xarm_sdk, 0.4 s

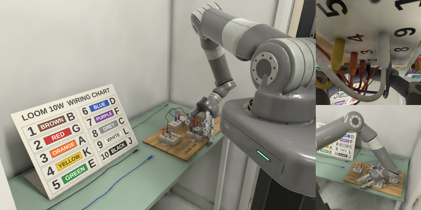R 39 -476 51, 70 21 -68, -29 96 -1, 1, tips 0 -14 158, 30 106 171, 0 11 161, -30 107 170. Base. Camera 464 377 562, -27 -88 -38, -96 29 1
arm.set_servo_cartesian([38.8, -475.6, 50.7, -179.4, 47.1, -162.5])
arm.set_gripper_position(6)
arm.move_thumb(0.0, -13.6, 158.2)
arm.move_index(30.3, 106.4, 170.6)
arm.move_middle(0.0, 10.7, 161.3)
arm.move_ring(-30.3, 106.8, 170.2)
base.move(0.0, 0.0, 0.0)

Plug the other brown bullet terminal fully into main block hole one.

arm.set_servo_cartesian([46.0, -479.8, 104.6, -180.4, 44.2, -161.3])
arm.set_gripper_position(87)
arm.move_thumb(0.0, -20.1, 158.2)
arm.move_index(30.3, 124.3, 156.9)
arm.move_middle(0.0, 17.3, 160.2)
arm.move_ring(-30.3, 124.7, 157.3)
